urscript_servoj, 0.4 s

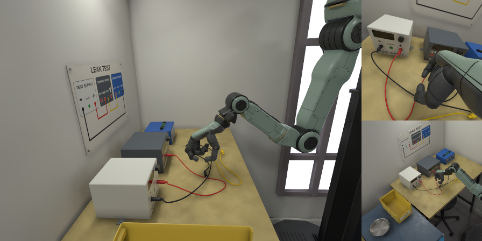R joints -16 9 119 -2 -89 37, 590 174 70, 3 36 -93, 97 -25 -6, 10, tips 22 36 129, 23 77 131, 8 52 89, -13 48 80. Torso joints 639. Camera 567 820 457, 14 -94 -32, -99 -13 -5
servoj([-0.2719, 0.1528, 2.0740, -0.0345, -1.5540, 0.6469])
rq_move(232)
set_thumb([0.022, 0.036, 0.129])
set_index([0.023, 0.077, 0.131])
set_middle([0.008, 0.052, 0.089])
set_ring([-0.013, 0.048, 0.080])
set_torso([0.639])

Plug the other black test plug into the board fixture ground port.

servoj([-0.0436, 0.0789, 2.0314, 0.3100, -1.4445, 0.1716])
rq_move(233)
set_index([0.023, 0.078, 0.131])
set_middle([0.008, 0.053, 0.090])
set_ring([-0.013, 0.048, 0.079])
